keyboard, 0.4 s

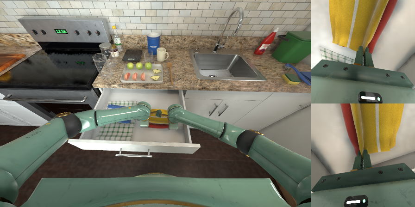R 98 619 318, 1 97 25, -1 -25 97, 4. L -63 619 333, 0 97 25, 0 25 -97, 5. Base. Head 0 52. Camera 680, 0 79 62, 100 0 0

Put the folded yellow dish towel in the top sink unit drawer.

R> s1 z11 L> z11
